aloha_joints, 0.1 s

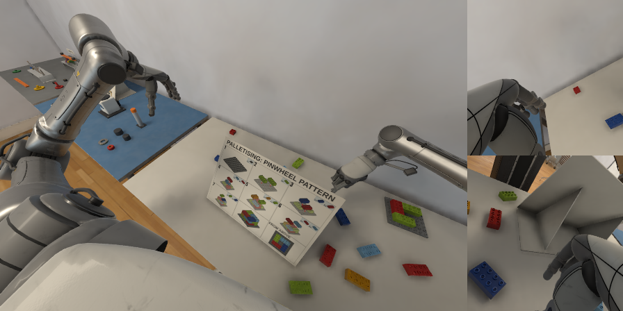R joints 61 52 -63 86 115 -84 -91, 596 -229 102, 1 -1 -100, -66 75 -1, 31, tips 13 18 134, 16 83 135, 7 47 80, -11 44 71. L joints 13 70 20 133 71 -99 38, 494 459 366, 0 0 -100, -100 0 0, 104, tips 9 10 133, 25 -112 135, 7 -113 135, -11 -113 131. Torso joints 728. Base. Camera 127 33 664, 61 27 -75, 40 -91 0
[0.226, 1.223, 0.345, 2.328, 1.239, -1.729, 0.657, 1.00, 0.009, 0.010, 0.133, 0.025, -0.112, 0.135, 0.007, -0.113, 0.135, -0.011, -0.113, 0.131, 1.068, 0.913, -1.108, 1.507, 2.007, -1.463, -1.587, 0.30, 0.013, 0.018, 0.134, 0.016, 0.083, 0.135, 0.007, 0.047, 0.080, -0.011, 0.044, 0.071, 0.728, 0.000, 0.000, 0.000]

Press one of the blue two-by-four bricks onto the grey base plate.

[0.224, 1.221, 0.345, 2.330, 1.237, -1.728, 0.657, 1.00, 0.009, 0.010, 0.133, 0.025, -0.112, 0.135, 0.007, -0.113, 0.135, -0.011, -0.113, 0.131, 1.077, 0.884, -1.113, 1.519, 2.001, -1.473, -1.590, 0.30, 0.013, 0.018, 0.134, 0.017, 0.084, 0.135, 0.006, 0.048, 0.079, -0.011, 0.043, 0.070, 0.728, 0.000, 0.000, 0.000]
